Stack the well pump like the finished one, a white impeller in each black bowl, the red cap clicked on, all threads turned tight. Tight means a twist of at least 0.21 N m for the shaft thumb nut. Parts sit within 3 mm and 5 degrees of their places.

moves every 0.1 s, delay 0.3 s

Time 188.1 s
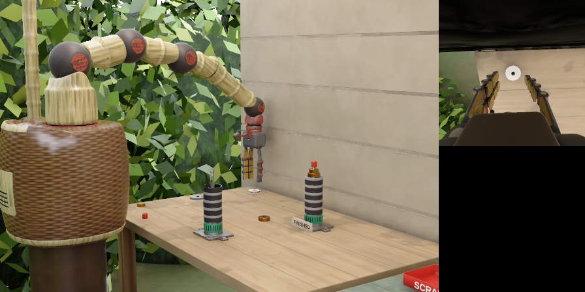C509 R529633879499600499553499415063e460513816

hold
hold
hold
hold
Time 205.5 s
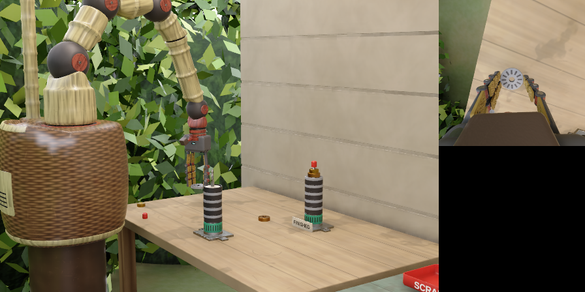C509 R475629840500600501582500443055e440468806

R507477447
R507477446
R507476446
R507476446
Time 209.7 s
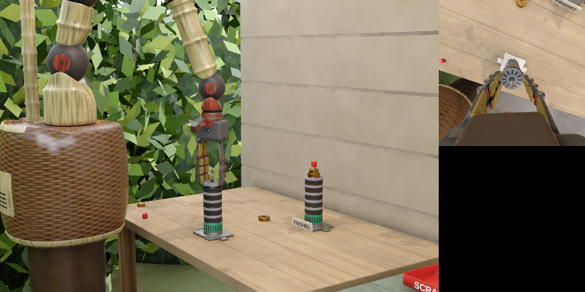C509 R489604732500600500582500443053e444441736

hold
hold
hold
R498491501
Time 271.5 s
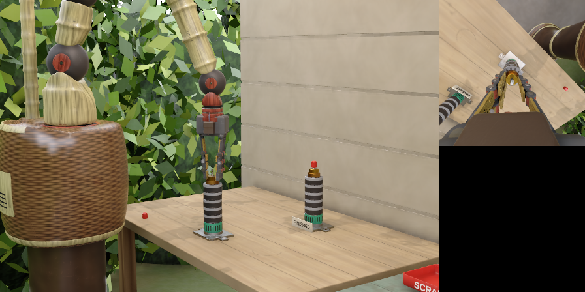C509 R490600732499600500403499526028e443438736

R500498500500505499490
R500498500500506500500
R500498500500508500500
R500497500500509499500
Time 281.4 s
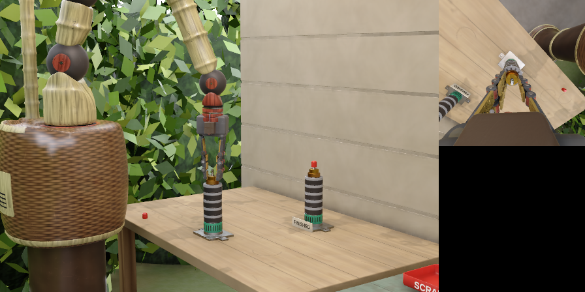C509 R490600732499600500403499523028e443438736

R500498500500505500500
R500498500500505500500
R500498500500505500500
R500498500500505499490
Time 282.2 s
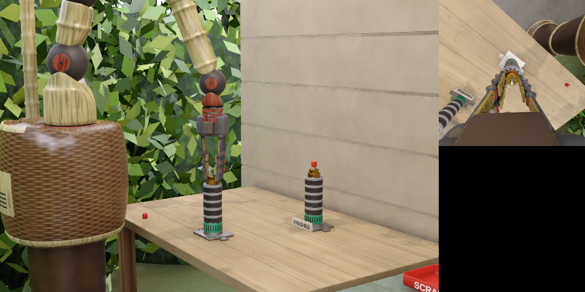C509 R490600732500600500405499532028e443438736

R501498501500509499500
R501498501500510499500
R501498501500511499504
R501498501500511499500
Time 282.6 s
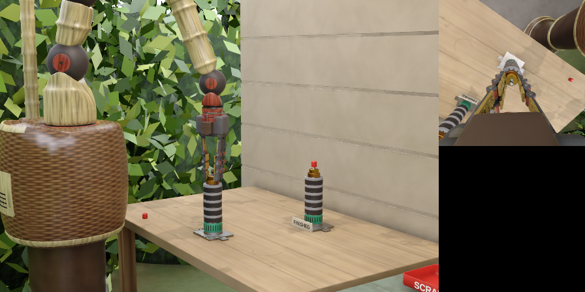C509 R489600732499600500410500543027e443438736

R501497500500510499500
R501497500500508499500
R501498500500506500500
R501498500500504500500
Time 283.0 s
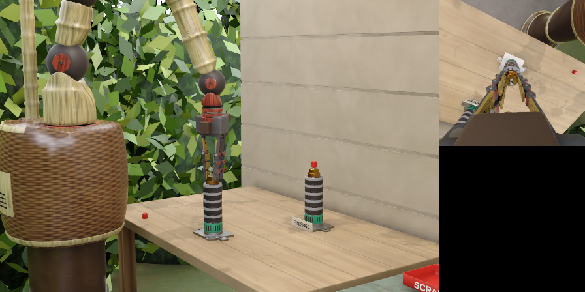C509 R489600732500600500416500555027e443438736

R501498500500504499500
R501498500500504499500
R501498500500504499500
hold
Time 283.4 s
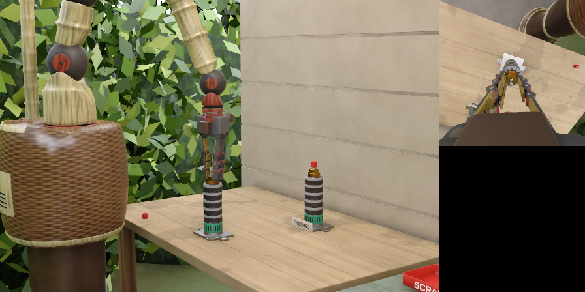C509 R490600732499600500421499561027e443438736

hold
R500497500500509499500
R500497500500517499500
R500498500500520499500
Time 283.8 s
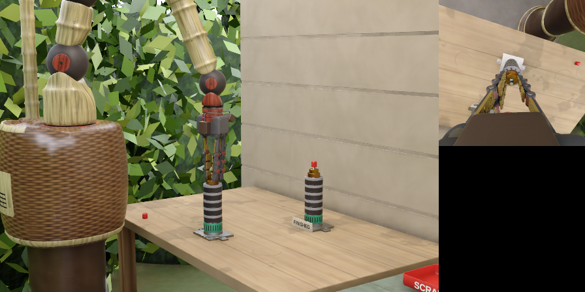C509 R490600732499600500423499564027e443438736

R500498500500519500500
R499498500500519500500
R498498500500499500500
hold
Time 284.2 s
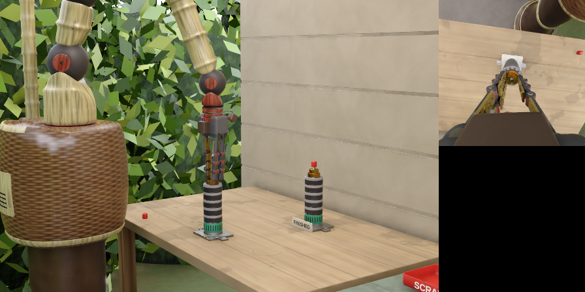C509 R490600732500600500437500578027e443438736

hold
hold
hold
R498498500500500500510
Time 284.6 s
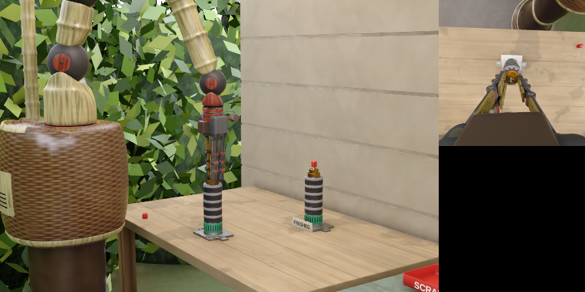C509 R490600732500600501441499581027e443438736

R498498500500500500508
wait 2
R499499501500499500500
R499499501500483500500
R499498500500462499500
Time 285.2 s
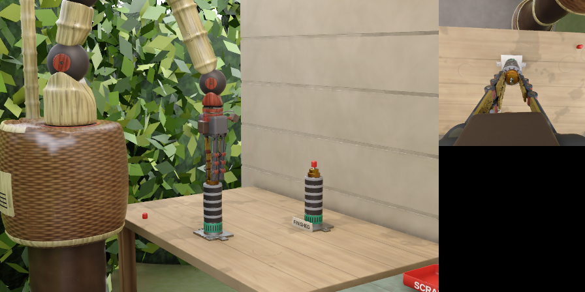C509 R490600732500600501441499581037e443438736

R498498500500451499500
R498498500500449500500
R499499500500448500500
R499499500501448500500
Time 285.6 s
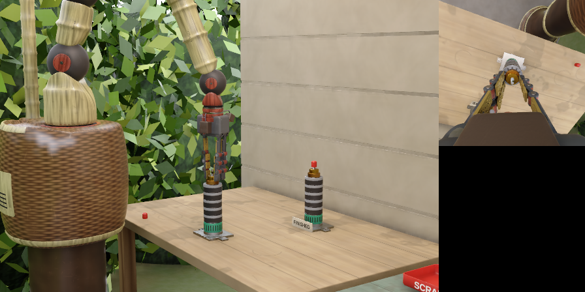C509 R490600732500600500416500554035e443438736

R498499500501449500500
R499498500500449500487
R499498500500448500500
R498498501500449500500
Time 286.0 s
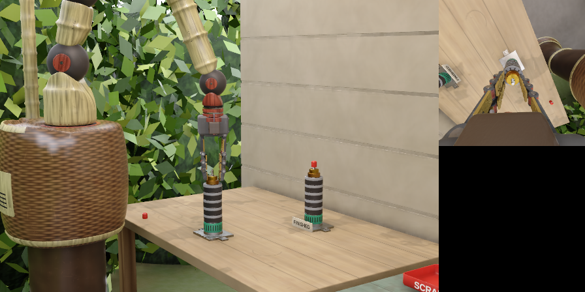C509 R490600732500600501402500481035e443438736

R498498500500466500500
R500498500500486499500
hold
hold
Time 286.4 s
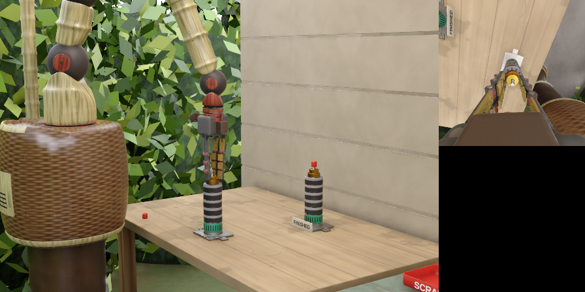C509 R489600732499600500440499420030e443438736

R502498502500504499492
R502498502500508499500
R502498502500510499500
R501498502501511499500
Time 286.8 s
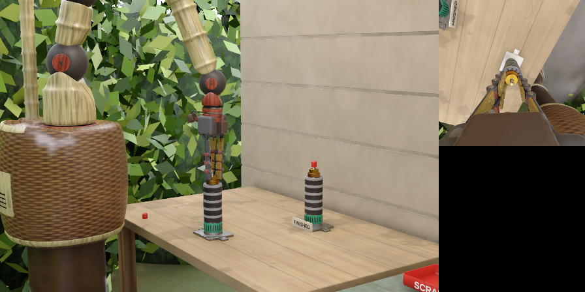C509 R489600732499600499445499417027e443438736

R501498501501511499500
R502498501500511499500
R502498501500511499504
R502498501500511499500
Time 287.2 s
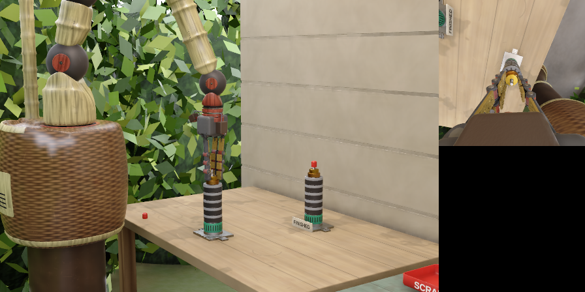C509 R489600732499600500434499425027e443438736

R502498501500511499500
R502498500500511499500
R502498500500510499500
R502498500500511499500
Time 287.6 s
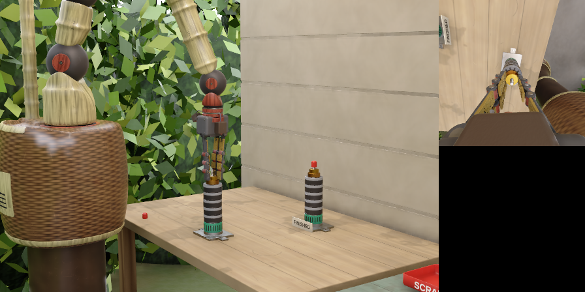C509 R489600732498600500424499435027e443438736

R502498500499509499500
R501498501500507499500
R501498501500505499500
R501498501500505499500
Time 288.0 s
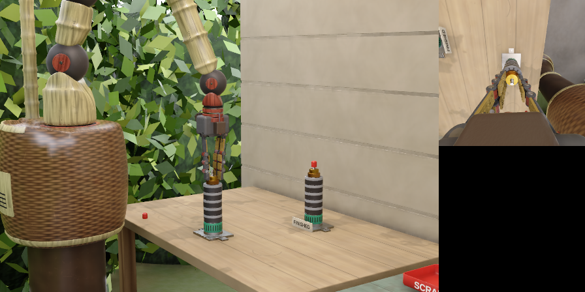C509 R489600732498600500417499445028e443438736

R501498501500505499500
R501498501500505499500
R501498501500505499500
R501498502500504499500
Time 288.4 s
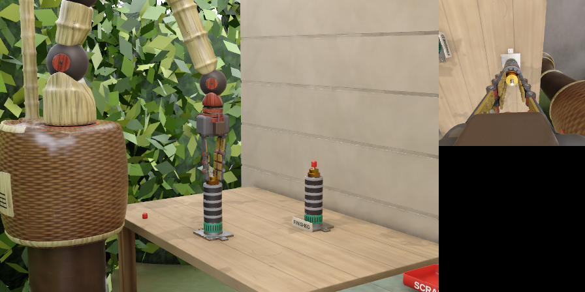C509 R490600732499600500414499449028e443438736

R501498502500504499500
R501498502500504499500
R501498502501504499500
R501498502501505499500
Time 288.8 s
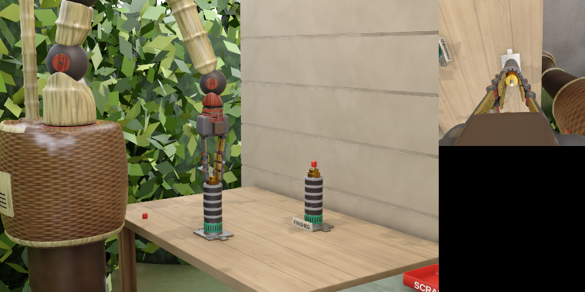C509 R490600731499600500411499454027e443438736

R501498502500507499500
R501498502500510499500
R501498502500511499500
R501498502501511499500
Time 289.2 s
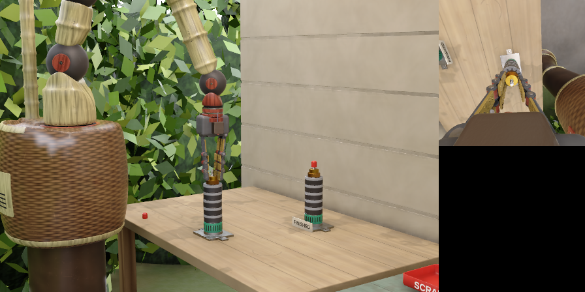C509 R489600731499600500409499458027e443438736

R501498502501511499500
R502498502500511499500
R502498501500511499500
R502498501500511499500
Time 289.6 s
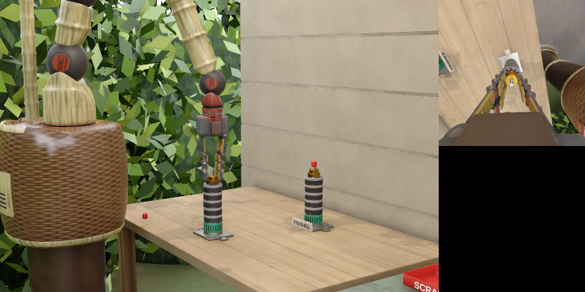C509 R489600732499600500404499471028e443438736

R502498501500511499500
R502498501500510499500
R502497501500510499500
R502497501500511499500
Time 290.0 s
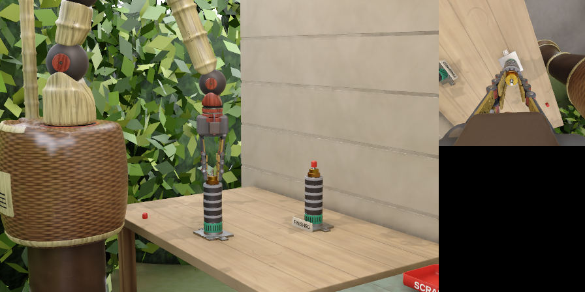C509 R489600732499600500401499485027e443438736

R501497500500511499500
R501498500500511499500
R501498500500510499500
R501498500500510499500
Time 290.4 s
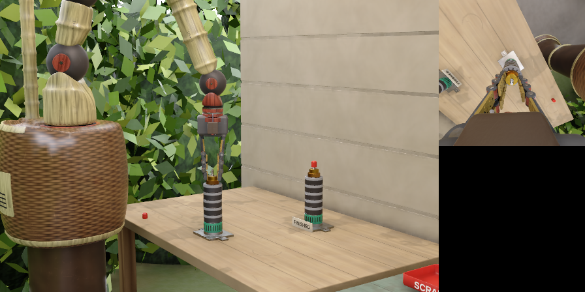C509 R489600732499600500400499499027e443438736

R501497500500511499500
R501497500500511499500
R501498500500511499500
R501498500500511499500
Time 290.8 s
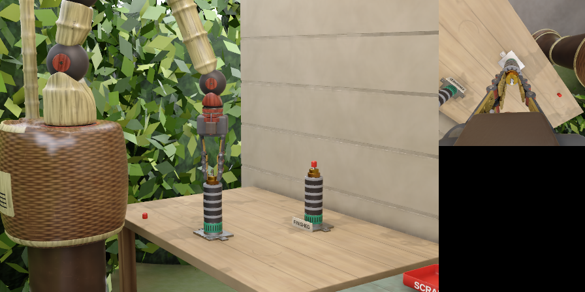C509 R490600732499600500401499512027e443438736

R500498500500509500500
R500498500500507500500
R500498500500506499500
R500498500500505499500
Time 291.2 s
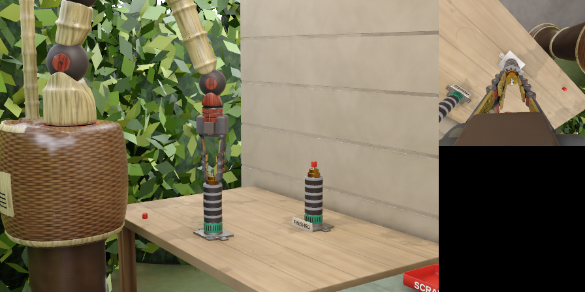C509 R490600732499600500403499525028e443438736

R500498500500505500500
R500498500500505500490
R500498500500508499500
R500498500500510499500
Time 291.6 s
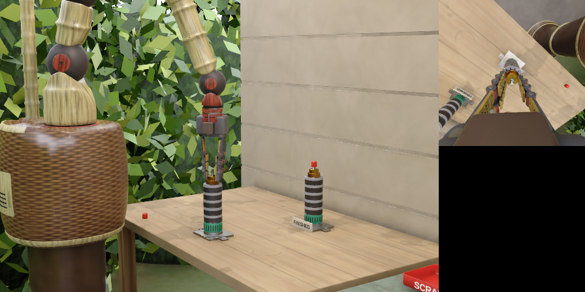C509 R490600732499600501405499530028e443438736

R500497499500511500500
R500497499500511500500
R500498500500511500500
R501498500499510499500
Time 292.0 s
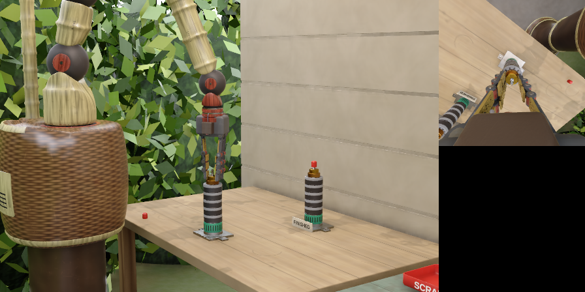C509 R490600732500600501408499539029e443438736

R501498501499510499500
R501498501500510499500
R501498501500511499504
R501498500500510499500
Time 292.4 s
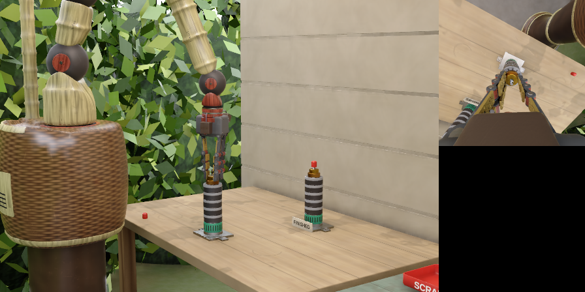C509 R489600732499600500414499552027e443438736

R501498500500507500500
hold
hold
hold
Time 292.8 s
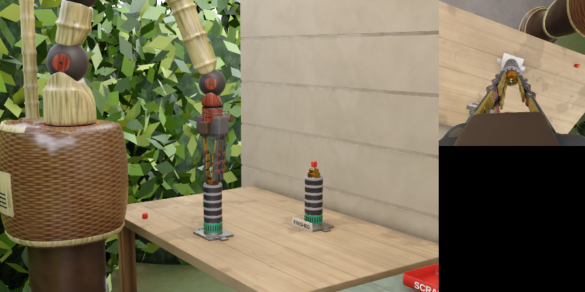C509 R490600732499600500422499562027e443438736

hold
R500498500500509499500
R500498500500517499500
R500498500500520499500
R500498500500520499500
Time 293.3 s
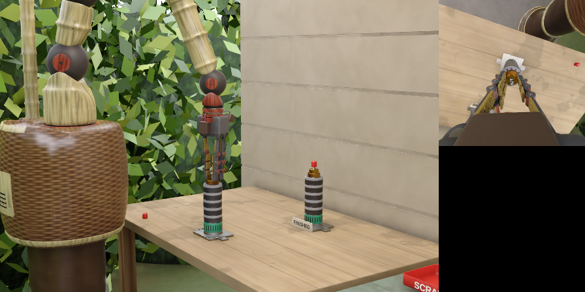C509 R490600732499600500423499564027e443438736

R499498500500520500500
R499498500500520500500
R498498500500493500500
R498498501500485499490
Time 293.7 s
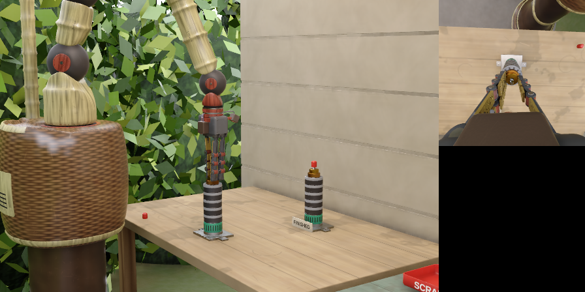C509 R490600732500600501444499583028e443438736

hold
R498498500500500500500
hold
R498498500500500500510
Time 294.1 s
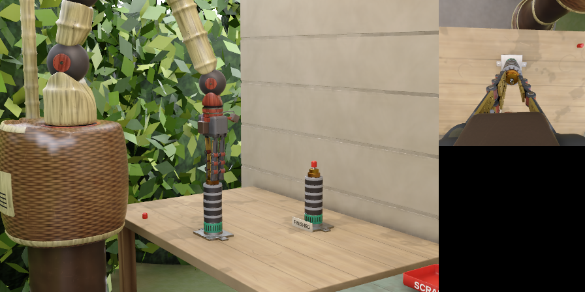C509 R490600732500600501441500581027e443438736

R498498500500500500508
hold
hold
hold
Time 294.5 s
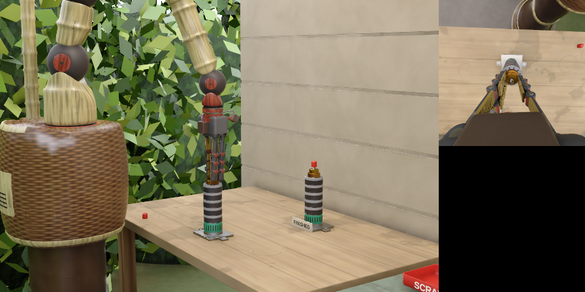C509 R490600732500600501441500581027e443438736

hold
R499499501500489500500
R499499501500469500500
R499499500500454500500
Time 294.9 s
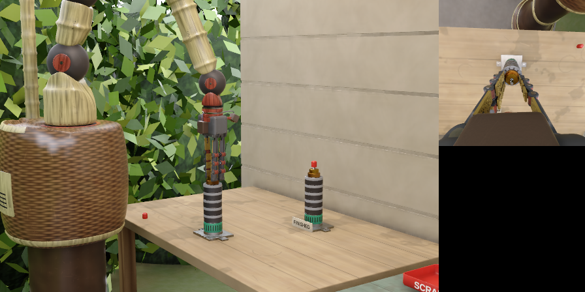C509 R490600732500600501441499581035e443438736

R498498500500449500500
R498498500501448500500
R498498500501448500500
R499498500500448500500
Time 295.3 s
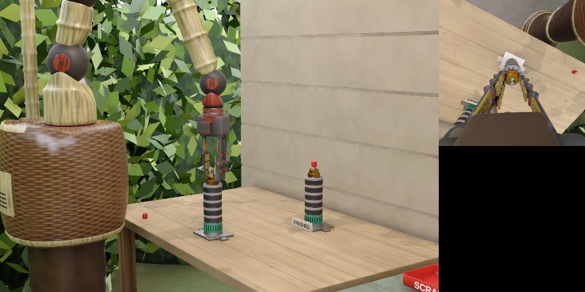C509 R490600732500600500410499544035e443438736

R499498500500448499500
R499499500501449500487
R498499500500449500500
R499498500500460500500
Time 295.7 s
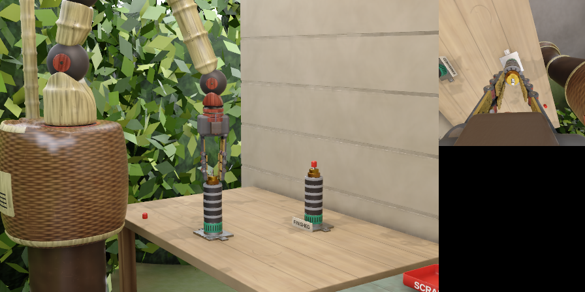C509 R490600732499600500405499468035e443438736

R499498500500480500500
hold
hold
hold
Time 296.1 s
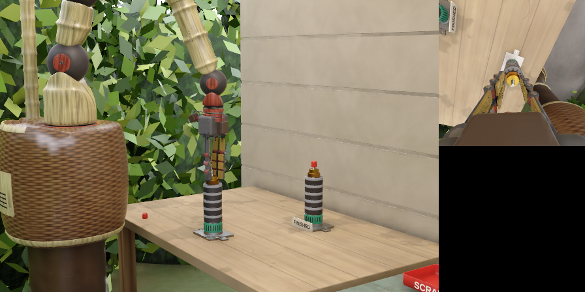C509 R490600732499600500443499418035e443438736

hold
R500498502500500499492
hold
hold
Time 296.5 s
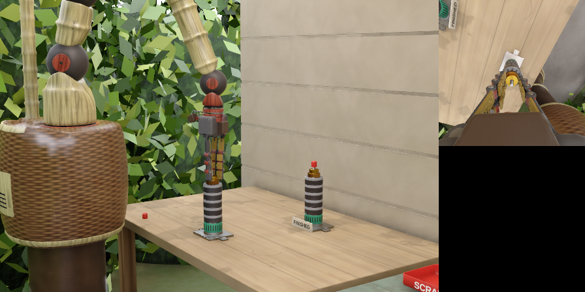C509 R490600731499600499444499417028e443438736

R500498502501505499500
R500498502501509499500
R500498502500510500500
R501498502500510500500
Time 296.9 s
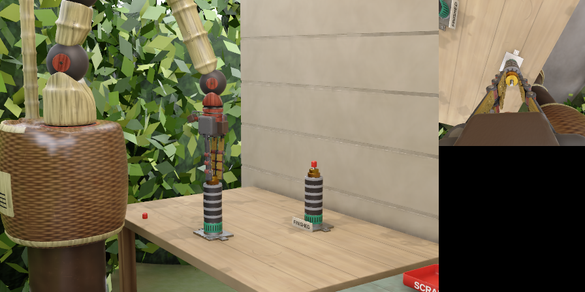C509 R490600731499600499444499417028e443438736

R501498502500510499500
R501498502501511499500
R502498501500511499504
R502498501500511499500
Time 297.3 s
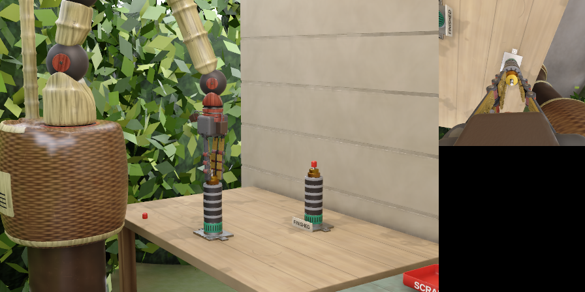C509 R489600732498600500434499425027e443438736

R502498501500510499500
R502498500500510499500
R502498500500511499500
R502498500500511499500
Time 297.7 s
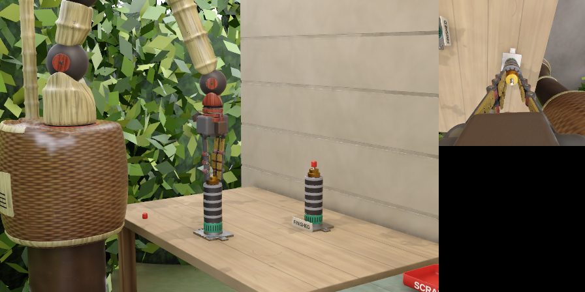C509 R489600732498600500423499436027e443438736

R499498500500499500500
hold
hold
hold
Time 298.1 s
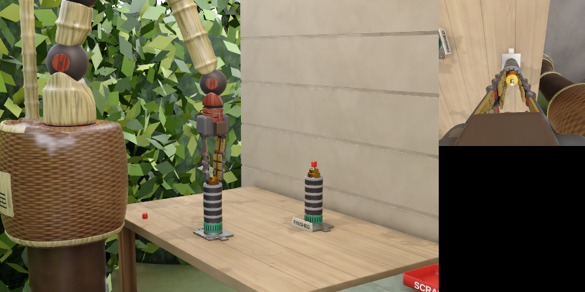C509 R490600732498600500417499444028e443438736

hold
R499498501500501500511
hold
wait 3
R498499500
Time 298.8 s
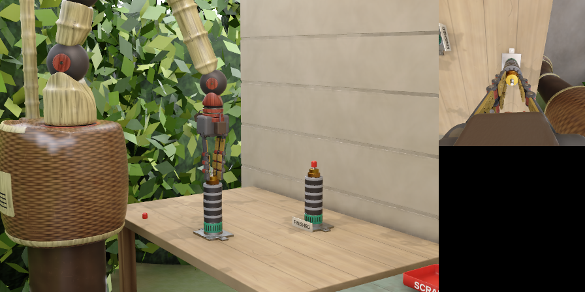C509 R489600732498600500420499441027e443438736

hold
hold
hold
R498489500500497499500
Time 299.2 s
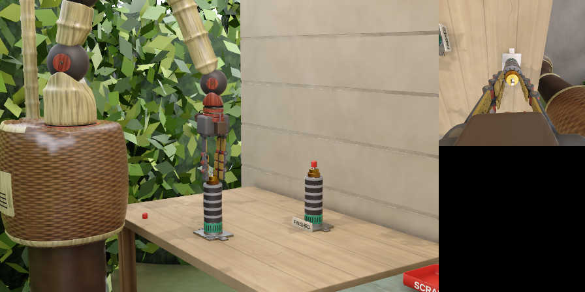C509 R490600732498600500419499441038e443438736

R498479501500494499500
R496468503500491500500
R492464506500489500500
R485473512500488500500
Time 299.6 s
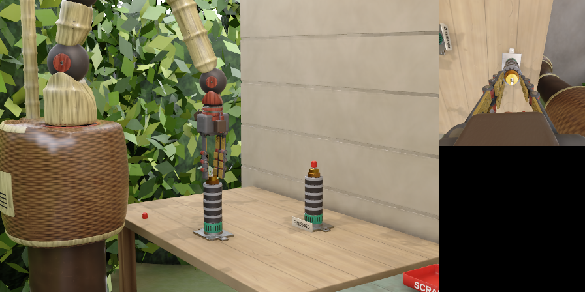C509 R490598732499600500421499439038e442437736

R476490519500488500500
R469508526500486500500
R464520531500484500500
R461526532501483500500
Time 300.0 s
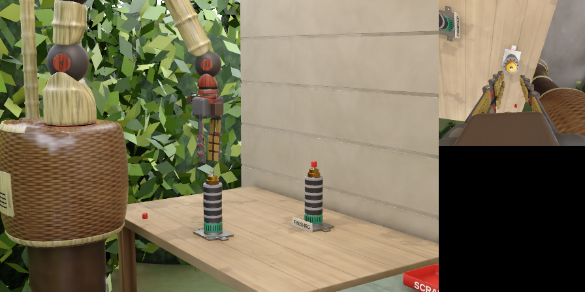C509 R485586735499600500432499427038e432428738

R460526532501483500496
R460525532501483500500
R461525532501483500500
R461526531501483500500
